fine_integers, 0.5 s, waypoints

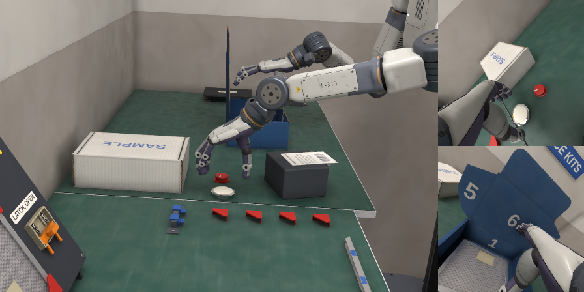R 529 -104 122, 32 -1 -95, 94 -7 32, 96, tips 15 -29 114, 21 124 112, 4 123 114, -12 125 110, -29 120 89. L 616 371 61, 0 0 -100, -97 26 0, 79, tips 15 0 124, 21 -94 125, 4 -93 126, -12 -94 122, -27 -95 107. Camera 615 1524 520, 2 -94 -33, -100 -3 5
52905,-10382,12222,21181,19720,3436,9600,1520,-2898,11361,2136,12412,11214,420,12346,11368,-1249,12454,10979,-2923,11982,8908,61637,37130,6116,19090,-24930,-6,7854,1476,13,12406,2089,-9356,12544,357,-9327,12557,-1238,-9387,12156,-2746,-9522,10693

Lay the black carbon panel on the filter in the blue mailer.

53804,-22755,11828,26730,13239,2301,9600,1503,-3003,11185,2128,12426,11181,421,12407,11347,-1245,12407,10988,-2929,12114,8887,61642,37103,6143,19093,-24935,-14,7852,1481,63,12406,2085,-9298,12547,361,-9346,12558,-1234,-9405,12155,-2760,-9532,10689
